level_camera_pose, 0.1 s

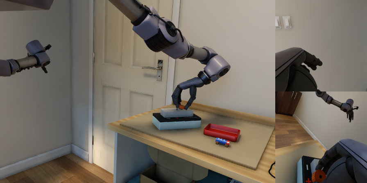R 203 234 913, -17 99 -2, -95 -16 26, 21, tips 15 28 124, 22 64 126, 5 65 125, -12 59 122, -31 59 110. L -586 147 1309, 9 78 62, 87 24 -44, 96, tips 15 12 123, 26 -105 124, 5 -106 125, -16 -106 122, -40 -102 103. Base. Camera 1151, 1 20 98, 100 -5 0
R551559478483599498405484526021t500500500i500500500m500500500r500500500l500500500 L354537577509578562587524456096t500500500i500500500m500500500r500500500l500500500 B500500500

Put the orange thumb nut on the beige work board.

R550560474492600502403492523006t502517495i499489497m500496499l500501500 L353537577509578562587524456096
